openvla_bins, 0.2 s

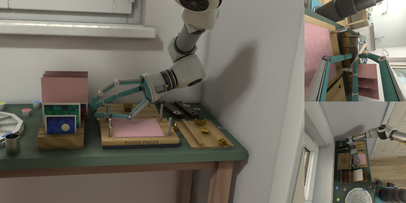R -154 18 935, -91 36 -20, -41 -87 28, 23, tips 0 -18 200, 16 9 200, -15 9 200. Base. Camera 380, 5 -95 -30

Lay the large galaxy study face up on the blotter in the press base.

128 128 128 128 128 128 34 128 128 128 128 128 128 128 128 128 128 128 128
